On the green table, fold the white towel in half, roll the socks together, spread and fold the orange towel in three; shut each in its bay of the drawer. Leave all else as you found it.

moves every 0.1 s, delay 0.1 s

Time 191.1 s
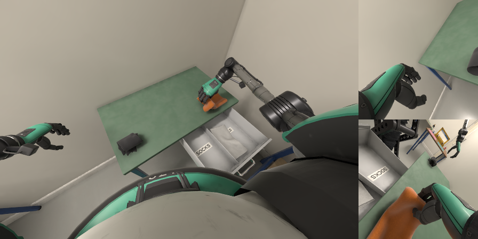C558 R547637368491599513420500440016t516534622i521565625m504566624r488564622l473565609e584574300 L385619296500600508507508401044t515483624i521424625m504423625r488423622l472421609e381519203 E486556

Rt500507498i500494499m500497500r500498499l500499500
hold
R500499500t501508498r500498500l499498500
R501498500t501509498i500494498m500496499r500498500
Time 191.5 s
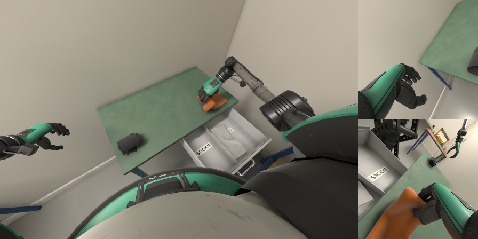C558 R547636368491599513420500440015t516534623i521564625m504565625r488562622l473564609e584573300 L385619296500600508507508401044t515483624i521424625m504423625r488423622l472421609e381519203 E486556

R509485506496503498500i500493498r500497500
R520470514491506496500l500499500
R525461517489509495500t500509497
R524461514491511494500
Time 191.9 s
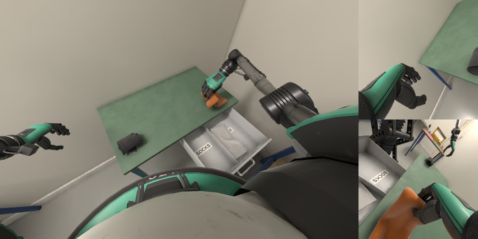C558 R553628372494600505417498445014t516534623i521564625m504564625r487561622l472562609e582569304 L385619296500600508507508401044t515483624i521424625m504423625r488423622l472421609e381519203 E486556

R521465509495514493500l500499500
R518469505500517493500
R516472502502518493500
R515473501502518493500m500496499
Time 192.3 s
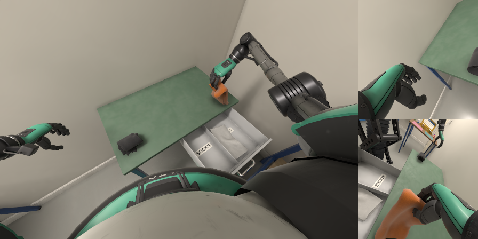C558 R562614375504600500407504464014t515534623i521564625m504564625r487560622l472561609e586563306 L385619296500600508507508401044t515483624i521424625m504423625r488423622l472421609e381519203 E486556

R515476500502517493500t502510497
R515479498502517494500e526497486
R518484493502518496500
R521489488502518499500i499493498r500498500
